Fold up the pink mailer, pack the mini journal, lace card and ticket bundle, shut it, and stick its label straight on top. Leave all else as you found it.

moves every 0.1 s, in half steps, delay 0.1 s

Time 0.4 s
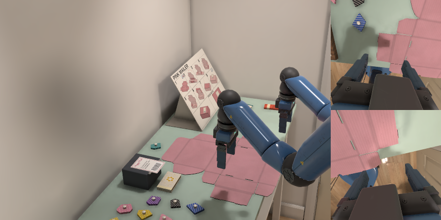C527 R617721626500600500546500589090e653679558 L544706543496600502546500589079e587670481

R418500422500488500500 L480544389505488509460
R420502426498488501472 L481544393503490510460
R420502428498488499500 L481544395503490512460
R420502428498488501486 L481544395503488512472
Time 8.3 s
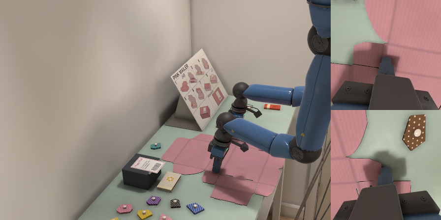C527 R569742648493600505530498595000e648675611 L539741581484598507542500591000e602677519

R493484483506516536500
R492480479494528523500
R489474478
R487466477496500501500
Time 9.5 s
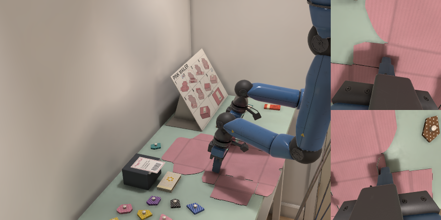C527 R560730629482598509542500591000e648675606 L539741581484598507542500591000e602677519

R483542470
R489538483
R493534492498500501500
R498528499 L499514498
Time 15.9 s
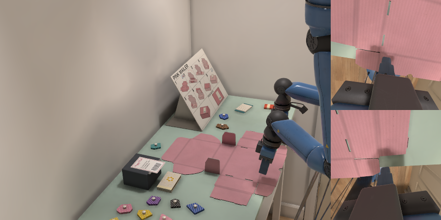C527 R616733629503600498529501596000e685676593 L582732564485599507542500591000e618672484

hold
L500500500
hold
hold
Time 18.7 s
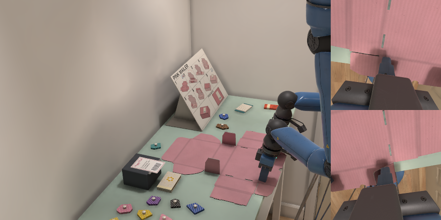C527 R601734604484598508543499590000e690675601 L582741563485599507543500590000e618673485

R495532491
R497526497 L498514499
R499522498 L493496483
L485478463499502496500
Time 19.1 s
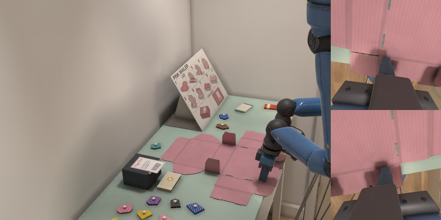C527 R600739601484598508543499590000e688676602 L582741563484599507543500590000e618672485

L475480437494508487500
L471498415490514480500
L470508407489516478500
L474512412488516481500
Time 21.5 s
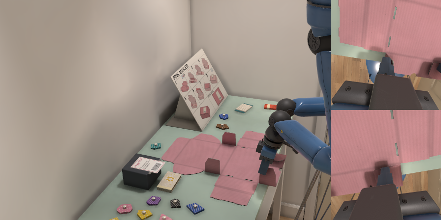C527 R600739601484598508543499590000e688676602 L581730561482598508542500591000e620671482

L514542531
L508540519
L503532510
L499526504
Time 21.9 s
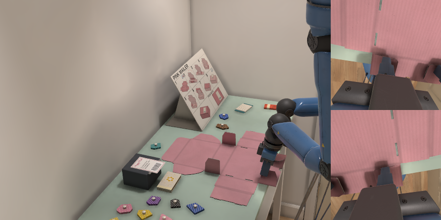C527 R600739601484598508543499590000e688676602 L584737568484598507542500591000e615674487

L499520502
hold
hold
R498518499 L498518501
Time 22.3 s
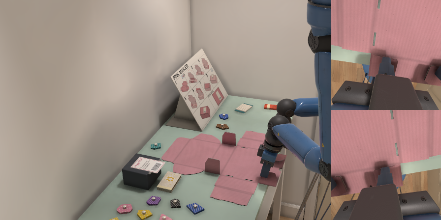C527 R600739601484598509543499590000e688676602 L584739568484598508542500591000e615674487

R501504502 L498502499
R502484508 L494484493
R507466517 L491466484
R511458524 L488456474
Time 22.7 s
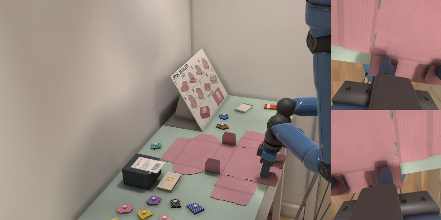C527 R600739602484598508543500590000e689676602 L584739568485599507542500591000e615674487

R518460532500500500500 L485460465
R520466540 L482466460
R521472544 L479470458
R519476542 L480476460
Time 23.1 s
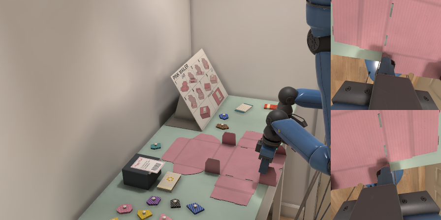C527 R602730608484598507543500590000e692675599 L581730562485599508542499591000e621672482

R510486526 L488488474
hold
hold
hold
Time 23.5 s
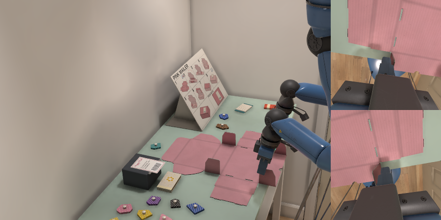C527 R606726615484598507543500590000e693674597 L578726555485599508542499591000e626670480

R500500500
L498500501
hold
L498502501
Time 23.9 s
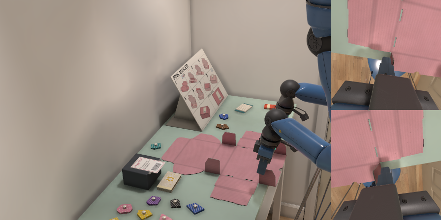C527 R606726615484598508543500590000e693674597 L577726555485599508542500591000e625670480

hold
hold
hold
R501486496501478498513 L504484499496524499514
R502472491504456493524 L506468500491548498528
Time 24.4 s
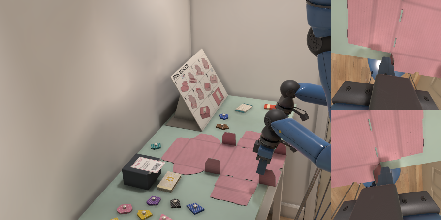C527 R606726615484598508543500590000e693674597 L577726555485599508542500591000e626670481

R501474489504450493500 L510470505491554498500
R501482489504448493534 L514480512491554498540
R502488491502448493500 L518488520491554497537
R502492491502450493517 L521496527493554496536
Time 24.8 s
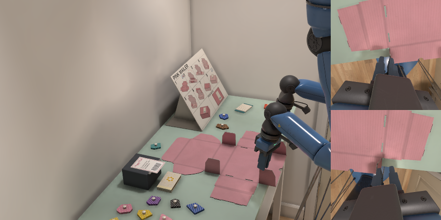C527 R606721613487599505507495600026e692675598 L579720556488599507574504567019e624671482

R504496493502450493500 L522502531493554496500
R504498493500448494509 L524504532493554496520
R505500490500448494500 L524504532494554495500
R505502490502448493509 L522506533494554493512
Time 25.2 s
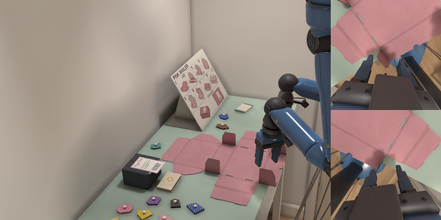C527 R607720611491600502468495595052e690675598 L584720563493600504595505531068e618673487

R504504493502448493500 L522512533494554493500
R504504493500450494508 L522524533494552493510
R506506492500450494500 L518542532494552493500
R504510493500450494505 L515558531495552491504
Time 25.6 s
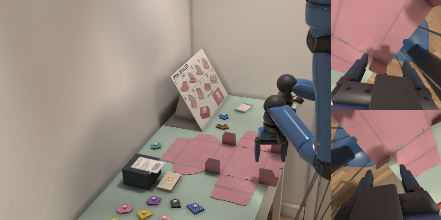C527 R608720609495600500433497574069e689676598 L589723570499600501599501490090e613675494

R502528493500452494500 L513570523498540492500
R500548494501458496500 L506572515500528494500
R499554496501476498500 L502556508
R498546501500492500500 L501536502500504500500
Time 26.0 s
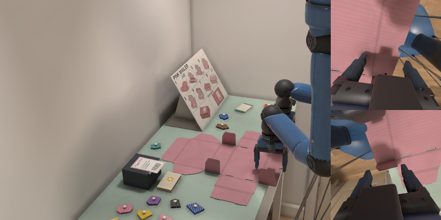C527 R608727607500600500411500546074e688676599 L592738575504600498591495459094e611677500

R484512509 L502518499
R469482515
R460468518500500500500 L502514499498500494500
R456466521
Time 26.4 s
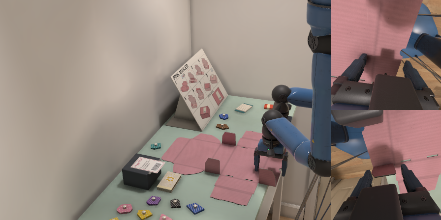C527 R606731608500600500409500543074e684676599 L592741576502600499591498458094e611677500

R451472525
R449482526
R445492527 L505514494
R443502527
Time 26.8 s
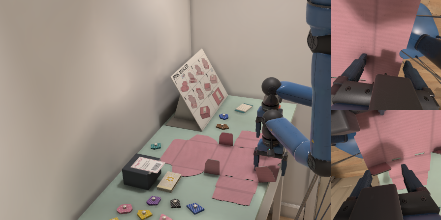C527 R597724613501600499409501542075e673678600 L592741577501600500591499458094e611677500

R445516527
R451528525
R463536522
R477536515
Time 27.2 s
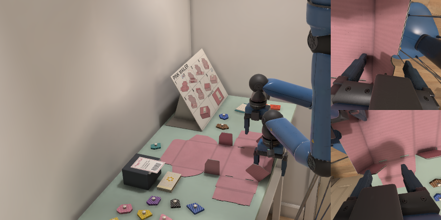C527 R585722618502600499409502542074e661677603 L592741576502600500591499458094e611677500

R494532508
hold
R509526502
hold
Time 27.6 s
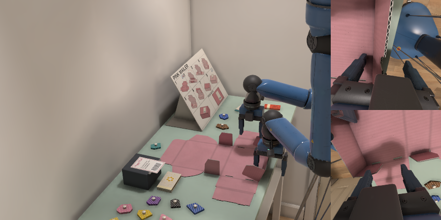C527 R581724619501600499410502543073e657677604 L592741576502600500591498458094e611677500

R507526502
R499524504503492503500
R492522507503488503500
R486522508501490504500
R484522511
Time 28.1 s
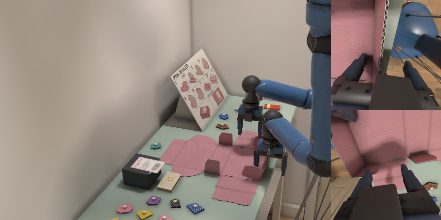C527 R579724620501600499408501539073e656677604 L592741576502600500591499458094e611677500

R486522508
R492520507
R497516503
hold
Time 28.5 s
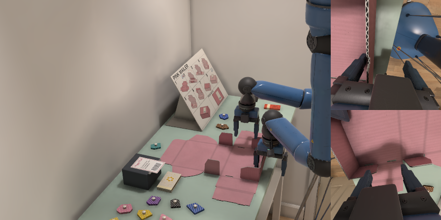C527 R576727622500600499407501537073e653676605 L592741576502600500591498458094e611677500

hold
hold
L503492503496494493475
L499472511496488493460
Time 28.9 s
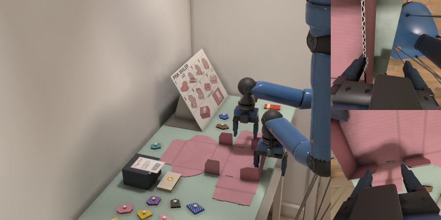C527 R575727622500600500407500536073e653676605 L592741576502600499591498458094e611677500

L486466517499490496460
L477472513500496500460
L472476512501500504460
L474480510501500504460
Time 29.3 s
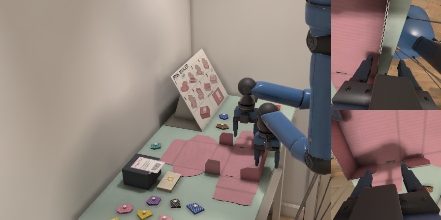C527 R575727622500600499407500536073e653676605 L588735579503600499593497463057e610677503

L483490507501500502460
L494498502500500500464
L500500500
hold
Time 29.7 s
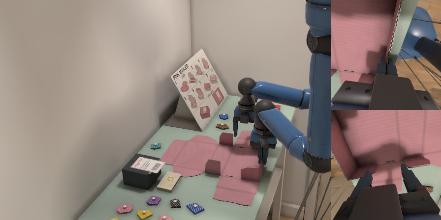C527 R575727622500600499407500536074e653676605 L585733581502600500593498463007e610677505

L500500500
R504502501
R512478498 L500502500501500502500
R512454498502500499503 L500504500501500504500
R476460511 L502504499
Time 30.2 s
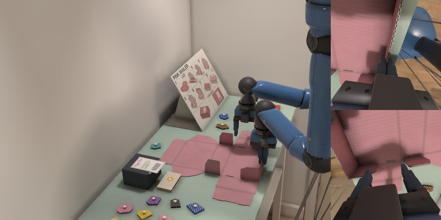C527 R576726622500600499407500536074e654676604 L585733580502600500593498463006e610677505

R435482528500502500505 L502506499501500502500
R415496536 L498508501501500502500
R414504534500500500506 L498510501501500502500
R442528522 L500510500501500502500
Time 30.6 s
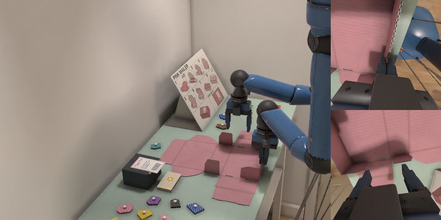C527 R568720626500600500407500537077e642673608 L586733580499600501593501463006e610677504

R470554511 L502512499501500502500
R491566505 L502514499501500504500
R502558501
R519522494 L500516500
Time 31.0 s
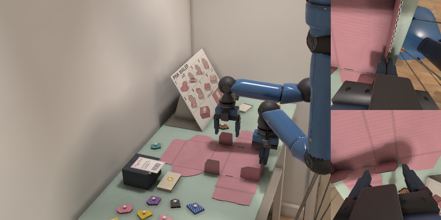C527 R557729630501600500407500537080e634670610 L586733580496600502593504463006e610677503

R532484488
R539468484
R549470481
R554476480
